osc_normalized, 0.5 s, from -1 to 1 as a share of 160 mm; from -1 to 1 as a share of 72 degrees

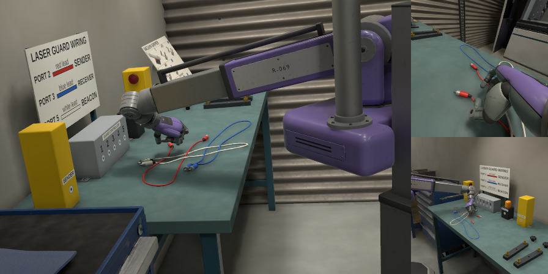R 687 220 31, 47 -17 -86, -34 -94 0, 11, tips 17 27 104, 18 69 105, 6 36 86, -9 31 78, -18 32 70. Base. Camera -766 922 527, 83 -47 -29, -52 -85 -11

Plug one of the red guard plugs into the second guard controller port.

[0.149, -0.065, -0.097, -0.003, 0.008, 0.057, 0.75, 0.000, 0.000, 0.000, 0.000, 0.000, 0.000, 0.000, 0.000, 0.000, 0.000, 0.000, 0.000, 0.000, 0.000, 0.000, 0.000, 0.000, 0.000]
